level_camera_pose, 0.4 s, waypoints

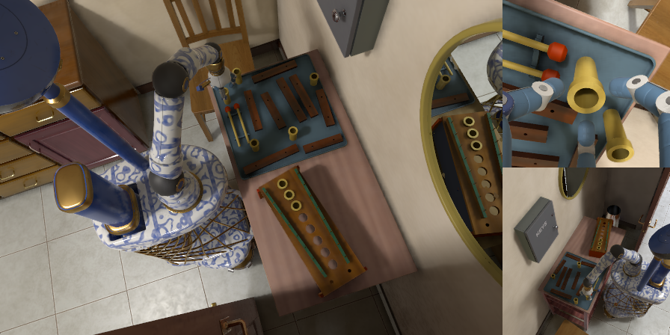R -257 1299 766, 0 100 1, -13 -1 99, 48, tips 0 -32 146, 28 16 146, -28 16 146. Base. Camera 1400, -11 94 31, 99 11 0
R436825442500600501487499599048t500500500i500500500m500500500 B500500500

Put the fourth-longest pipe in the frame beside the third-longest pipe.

R436826442500600501487499599037t500505500i495497500m505497500
